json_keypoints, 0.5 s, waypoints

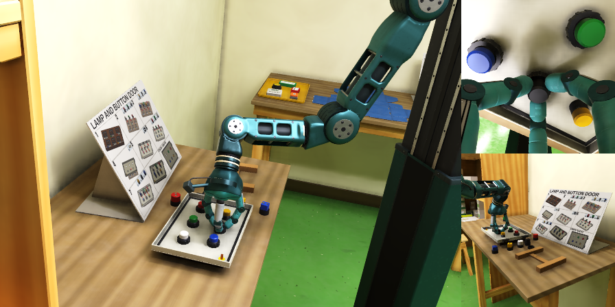R 497 -13 48, 0 -1 -100, -45 -89 1, 17, tips 0 -15 149, 15 9 151, -16 9 151. Base. Camera 826 911 696, -31 -85 -42, -95 30 9
{"arm": {"points": [496.7, -11.7, 168.1, 505.2, 4.2, 48.0, 488.4, -29.2, 48.2], "thumb": [0.0, -15.0, 148.6], "index": [15.1, 8.7, 150.6], "middle": [-16.1, 9.3, 151.0]}, "base": [0.0, 0.0, 0.000]}

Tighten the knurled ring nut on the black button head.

{"arm": {"points": [494.9, -11.6, 156.9, 506.1, -7.9, 37.0, 484.8, -15.6, 36.9], "thumb": [0.0, 6.4, 135.3], "index": [-15.9, -8.8, 126.5], "middle": [16.1, -9.4, 126.0]}, "base": [0.1, 0.0, 0.000]}
